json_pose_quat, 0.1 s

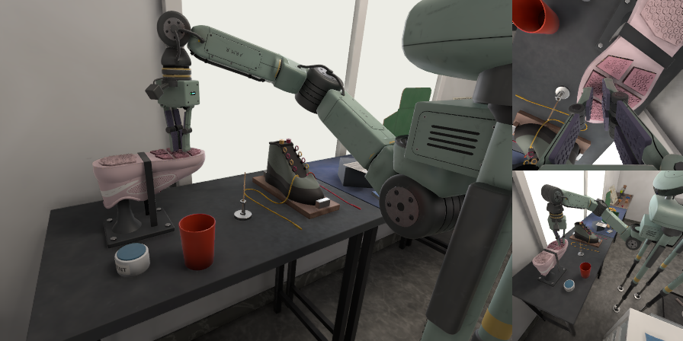R 660 294 213, 0 0 -100, 85 53 0, 13. Base. Camera 15 479 383, 80 -50 -34, -52 -85 3
{"arm": {"position": [0.660, 0.294, 0.213], "rotation": [0.002, 0.485, 0.875, -0.001], "gripper": 0.013}, "base": [0.000, 0.000, 0.000]}

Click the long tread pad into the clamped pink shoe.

{"arm": {"position": [0.661, 0.293, 0.211]}}
